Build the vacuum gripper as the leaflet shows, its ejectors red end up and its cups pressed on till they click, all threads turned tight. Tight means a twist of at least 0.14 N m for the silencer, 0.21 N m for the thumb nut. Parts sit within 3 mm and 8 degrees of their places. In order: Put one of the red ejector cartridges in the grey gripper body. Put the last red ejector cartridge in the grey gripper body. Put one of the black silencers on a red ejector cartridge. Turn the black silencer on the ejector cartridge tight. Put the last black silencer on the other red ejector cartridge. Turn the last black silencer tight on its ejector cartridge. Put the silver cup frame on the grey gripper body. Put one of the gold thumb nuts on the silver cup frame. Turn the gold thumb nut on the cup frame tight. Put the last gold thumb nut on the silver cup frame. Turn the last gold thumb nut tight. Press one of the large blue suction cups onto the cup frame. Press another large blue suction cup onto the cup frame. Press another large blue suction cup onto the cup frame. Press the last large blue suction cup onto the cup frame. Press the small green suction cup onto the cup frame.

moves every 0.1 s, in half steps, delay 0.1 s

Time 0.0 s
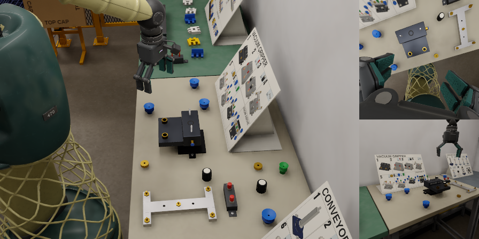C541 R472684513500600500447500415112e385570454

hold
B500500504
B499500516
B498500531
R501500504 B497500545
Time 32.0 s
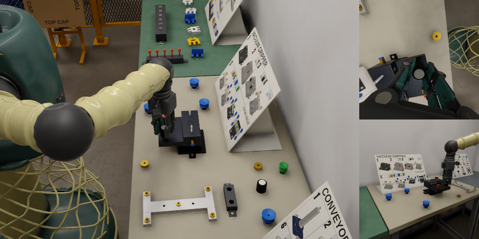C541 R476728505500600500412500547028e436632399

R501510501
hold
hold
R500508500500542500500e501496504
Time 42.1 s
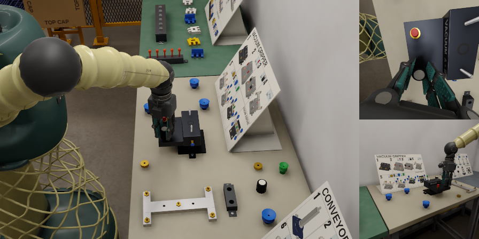C541 R476731505500600500590500456028e431605417

R501500501500612500500
R500500500501614501500e483448562
R500500500501614501500e482448566
R499500501500614500500e481448571
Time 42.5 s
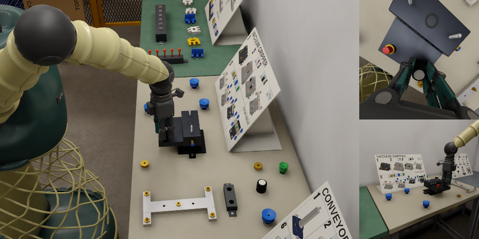C541 R477730505500600500527500404028e428593429

R499500501500612500500
R499500501500612500500
R499500501500614500500e478454591
R499500501499614501500
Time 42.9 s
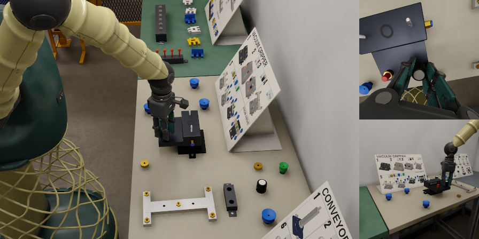C541 R477730505499600500446500416028e424582446

R500500500499612501500e477464597
R499500501499612501500e479468595
R499500501499612501500
R500500500499612501500e480480594
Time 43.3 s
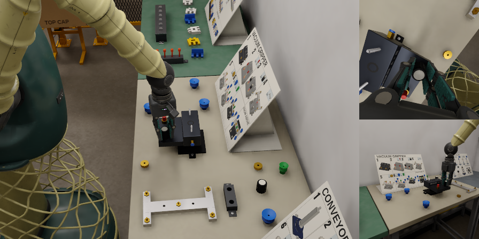C541 R477730505500600501401500485028e419575465

R500500500499602501500
R500500500499562501500
hold
hold
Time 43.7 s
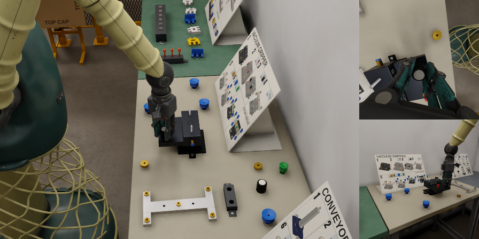C541 R477730505500600500414500551028e416571482

R500498500500500500510
hold
hold
hold
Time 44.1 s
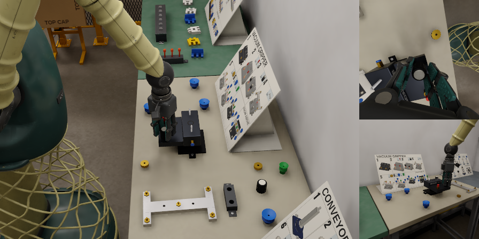C541 R477730505500600500415500553038e415571483

hold
R499502501499470501500e510504472
R499500501499424501500
R500500500500396500500
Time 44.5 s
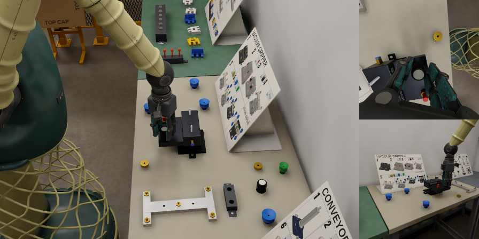C541 R476730505499600500407500538038e416572480

R500500500501388499500e521522405
R499500501500388500500
R500500500500388500500e523534400
R501500501500388500500
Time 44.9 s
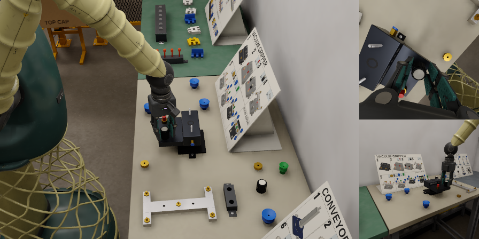C541 R476730505500600500410500457038e420576462

R501500501500388500500e523546403
R500500500500388500500
R500500500500388500500e522554412
R500500500500388500500
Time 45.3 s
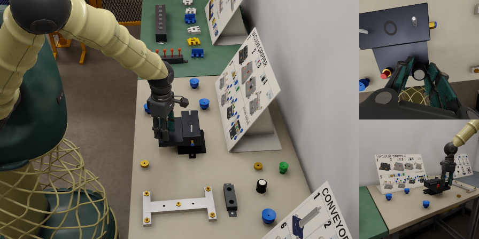C541 R477730505500600500472500404038e425585441

R500502500500386500500e522558426
R499502501500386500500
R499500501500388500500e518556440
R500500500500388500500
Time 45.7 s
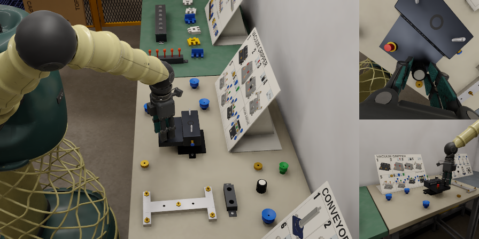C541 R476731505500600500554500416038e429597425

R501500501500388500500e515554451
R501500501500388500500
R500500500500390500500e512548462
R500500500500392500500e511546465
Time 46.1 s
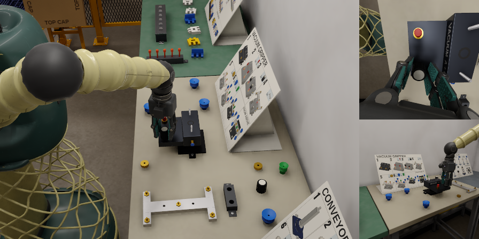C541 R477731505499600500599501484038e432608415

R499502501500392500500
R499502501500394500500e510540472
R499500501500394500500
R500500500500392500500e508538476
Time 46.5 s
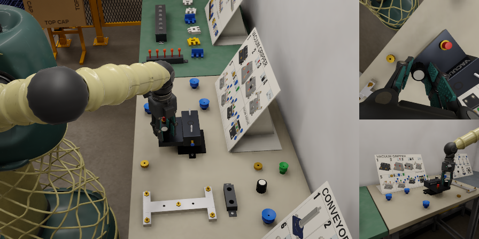C541 R476731505499600500581501559038e434617408

R500500500500392500500
R500500500500394500500e505536479
R499500501500394500500
R501500501501396499500e505534482
